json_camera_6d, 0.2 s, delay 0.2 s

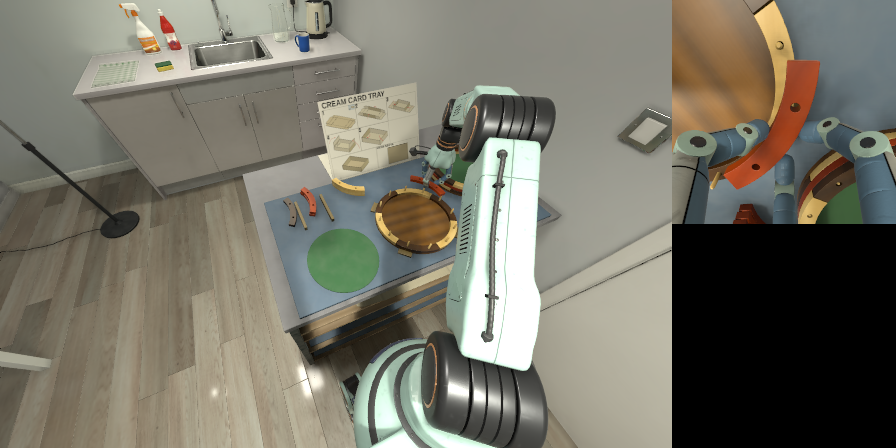R 339 -154 876, -2 61 80, 64 -60 47, 29, tips 0 -23 147, 19 12 146, -19 12 146. Base. Head -22 53. Camera 696, 0 -60 -80
{"arm": {"position": [0.339, -0.154, 0.876], "rotation": [-0.765, -0.522, 0.377, 0.644, -0.601, 0.474], "gripper": 0.029, "thumb": [0.000, -0.023, 0.147], "index": [0.019, 0.012, 0.146], "middle": [-0.019, 0.012, 0.146]}, "base": [0.000, 0.000, 0.000], "head": [-0.384, 0.925]}

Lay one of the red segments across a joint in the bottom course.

{"arm": {"position": [0.375, -0.153, 0.883], "rotation": [-0.790, -0.494, 0.363, 0.613, -0.624, 0.485], "gripper": 0.026, "thumb": [0.000, -0.020, 0.146], "index": [0.019, 0.010, 0.145], "middle": [-0.019, 0.010, 0.146]}, "base": [0.000, 0.000, 0.000], "head": [-0.383, 0.925]}
